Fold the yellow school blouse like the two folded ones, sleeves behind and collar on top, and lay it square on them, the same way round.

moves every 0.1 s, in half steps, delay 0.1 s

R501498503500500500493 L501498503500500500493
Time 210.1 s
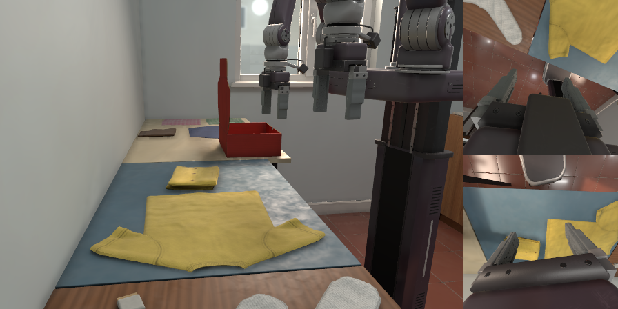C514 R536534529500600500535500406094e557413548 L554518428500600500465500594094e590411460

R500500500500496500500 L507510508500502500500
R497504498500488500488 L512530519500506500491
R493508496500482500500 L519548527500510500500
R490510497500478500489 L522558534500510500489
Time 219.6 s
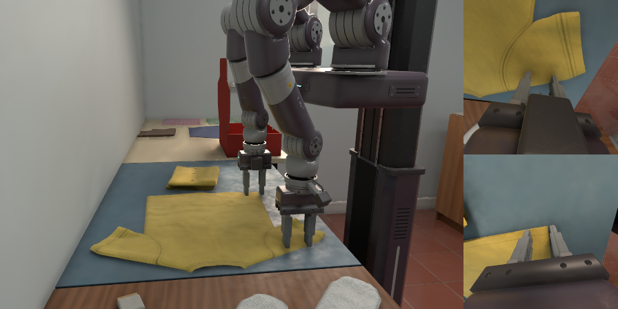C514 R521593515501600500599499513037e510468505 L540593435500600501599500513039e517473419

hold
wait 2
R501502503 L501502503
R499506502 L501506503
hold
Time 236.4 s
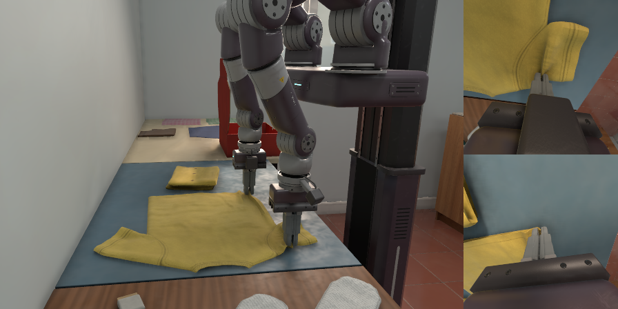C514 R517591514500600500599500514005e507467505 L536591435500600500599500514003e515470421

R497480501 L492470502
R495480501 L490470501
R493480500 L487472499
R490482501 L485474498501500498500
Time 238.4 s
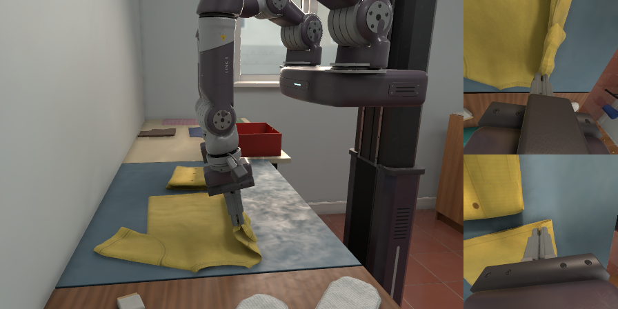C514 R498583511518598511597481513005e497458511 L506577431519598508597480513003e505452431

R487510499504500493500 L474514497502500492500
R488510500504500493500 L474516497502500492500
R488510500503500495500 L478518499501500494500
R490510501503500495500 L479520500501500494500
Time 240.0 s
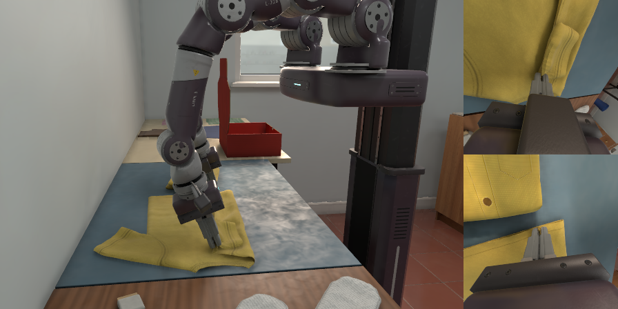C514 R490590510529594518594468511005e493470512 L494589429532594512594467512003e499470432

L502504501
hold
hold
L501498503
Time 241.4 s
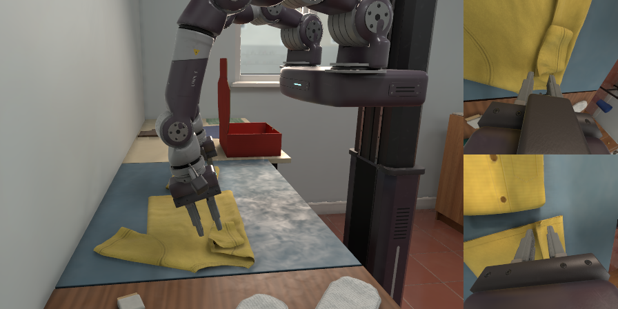C514 R487582509526595515595472511027e493461513 L492580429528595511595471512029e500461433

R456482496491500511500 L452482495495500513505
R446484494492500514500 L440486495495500513500
R439488494492500514505 L433488496495500513503
R437492493492500514500 L431492495494500515500
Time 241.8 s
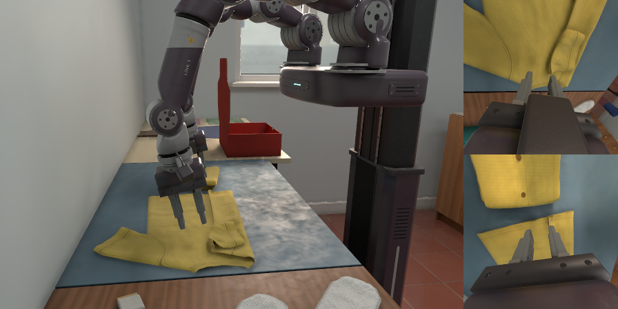C514 R477577508518598509597481513032e492458516 L481576427519598507597480513034e500458434

R437496493492500514500 L434494494495502516500
R441498494493500512500 L440500495496500514500
R446504494494500510500 L442504496496500511500
R450510494497500510500 L446510497497500510500
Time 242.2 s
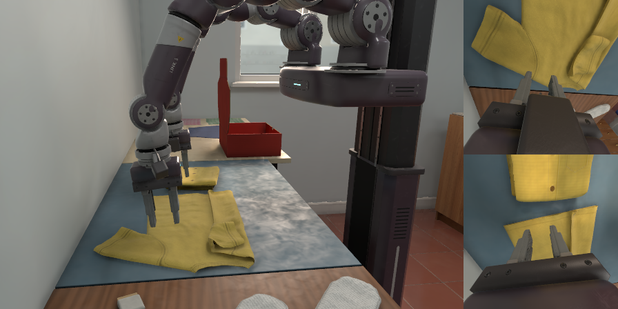C514 R463576506509600504599490514037e489459519 L467575426509600503599490513037e498460436

R452512495498500508500 L451514497498500508500
R456514496496500507500 L455518497498500508500
R459516495496500507500 L458520497498500508500
R465518496496502507500 L463522497498500508500
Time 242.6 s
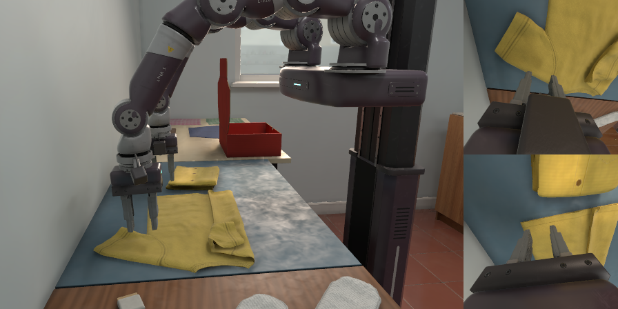C514 R454578505505600502599495514037e487465521 L457578425505600502599495513037e496468437

R471516497499500506500 L470520499499500506500
R482508499500500504500 L483510502
R496502500 L495502501
L502498501499500502500
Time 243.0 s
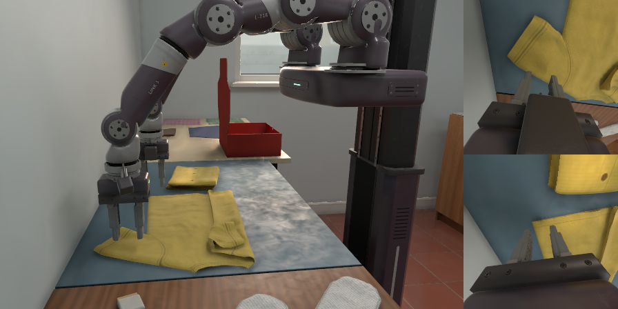C514 R446582504501600500599499514037e486471521 L449582424501600501599499513037e496475438

hold
hold
R502506501 L503504499
R502512501 L503512499
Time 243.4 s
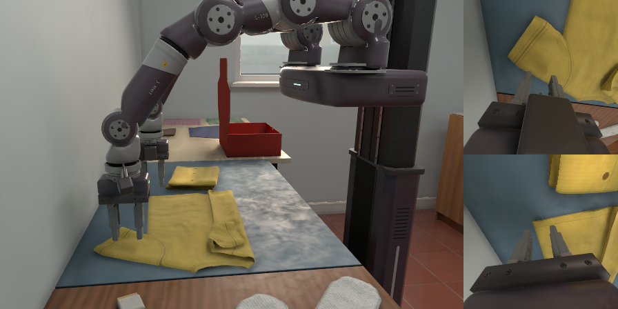C514 R446582504500600500599500513037e486471521 L449582424500600500599500513037e496475438

R503518502 L505518499
R501520503 L505520499
R501522503 L504520500
R503522502 L504522500
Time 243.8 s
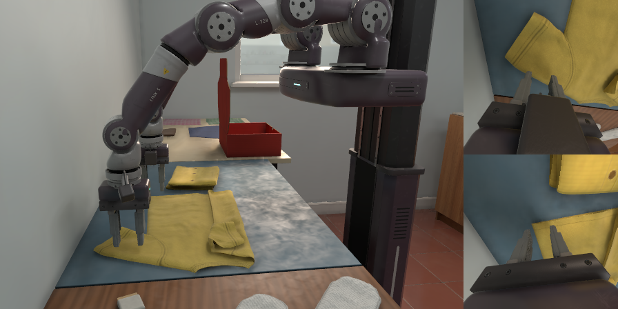C514 R446586504500600500599500513037e486474521 L450586424500600500599500513037e496479437

R502522501 L503520502
R502520501 L502520501
R502518501 L502518501
R503516502 L503516502
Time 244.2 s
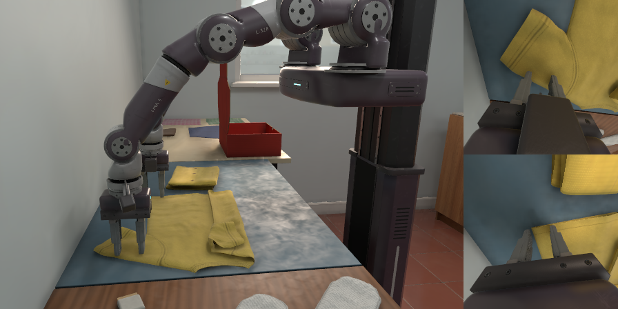C514 R446591504500600500599500513037e487480521 L450591424500600500599500513037e497484437

L503508502
hold
R502506501
hold
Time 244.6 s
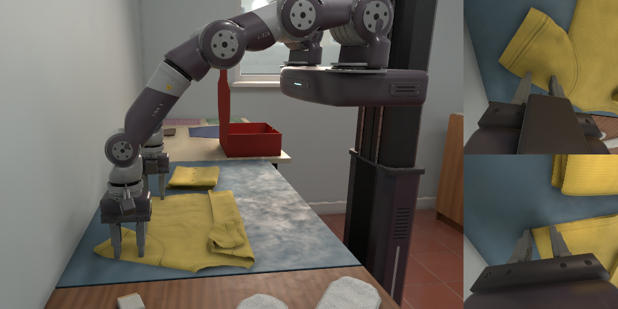C514 R446592504500600500599500513037e487482521 L450592423499600500599501513037e497486438

R502506501500500500495 L506508501500500500495
R503504502 L508506502
R506504501499500502494 L508504502500500500494
R508504502 L510504503
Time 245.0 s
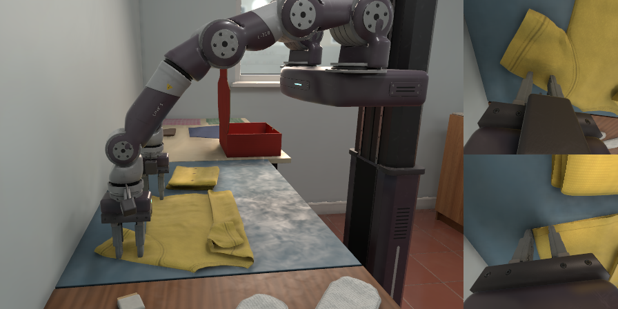C514 R446592504501600500599499513032e487482521 L450592423499600500599501513032e497486437

R508504502499500502495 L511504502500500500495
R511504502 L512504503
R511504502500500500495 L512504503501500498495
R512504503 L512504503
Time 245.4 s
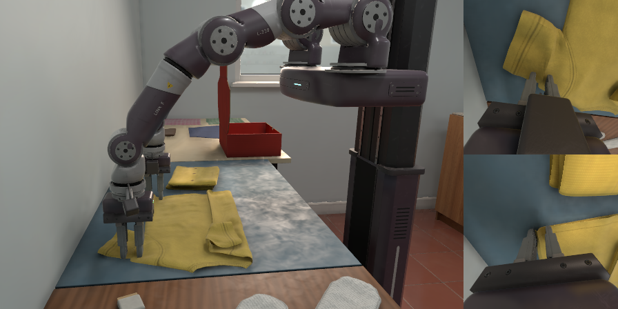C514 R447592504500600500599500513021e487480521 L451592424499600500599501513021e497484437

R510504503500500500494 L510504503500500500494
R510504503 L510504503
R510504503498500499497 L510504503498500499497
R511504502 L512504503
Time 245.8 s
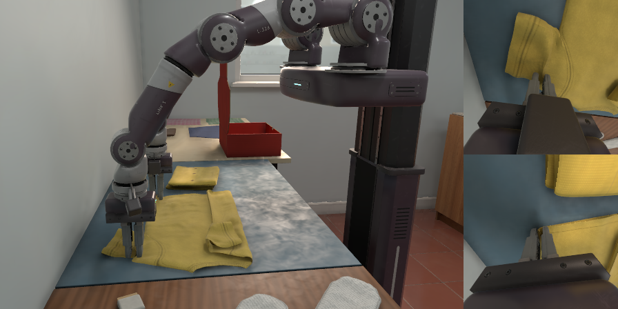C514 R448592504500600500599500513010e487479521 L452592424499600500599501514011e497483437

R510504503 L512504503501500498497
hold
L506504501500500500506
hold
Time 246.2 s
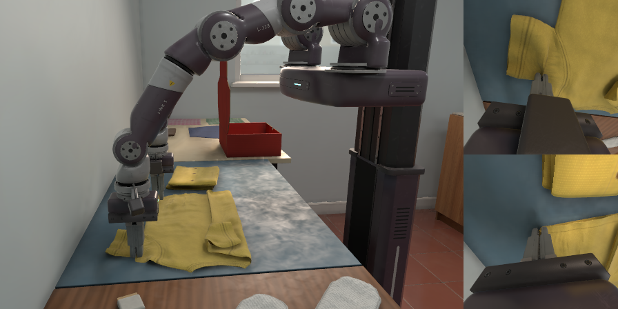C514 R449592504500600499599500513006e487479521 L453592424499600500599501514002e497482437

L505504503501500498497
hold
L503504502500500500505
hold
